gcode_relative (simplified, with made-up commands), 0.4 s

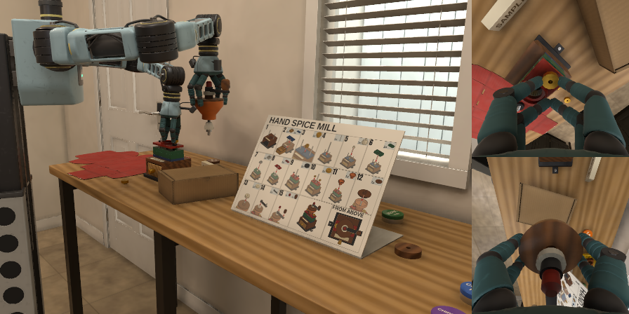R 490 -158 301, 0 0 -100, 92 39 0, 76, tips 19 -45 131, 19 47 131, -19 47 131, -19 -45 131. L 405 64 153, -7 3 -100, -41 -91 0, 18, tips 19 17 131, 19 -17 130, -19 -6 127, -19 6 126. Base. Camera 148 -1403 406, 32 92 -21, 95 -33 1

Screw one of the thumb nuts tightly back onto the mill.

T1 G91 G1 X0.0 Y0.3 Z0.0 A0.0 B0.0 C0.0 S61.4
T2 G91 G1 X14.4 Y6.7 Z-0.5 A0.2 B0.1 C-51.4 S3.5
